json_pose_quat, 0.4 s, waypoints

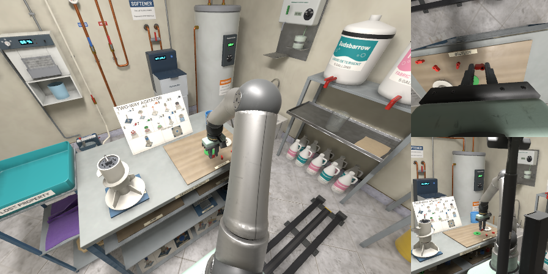R 485 -249 109, 0 0 -100, 5 100 0, 24. Base. Camera 4 105 736, 64 -41 -65, -54 -84 0
{"arm": {"position": [0.485, -0.249, 0.109], "rotation": [0.002, 0.026, 1.000, 0.000], "gripper": 0.024}, "base": [0.000, 0.000, 0.000]}

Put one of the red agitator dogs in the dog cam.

{"arm": {"position": [0.502, -0.137, 0.195], "rotation": [0.001, 0.022, 1.000, -0.001], "gripper": 0.000}}
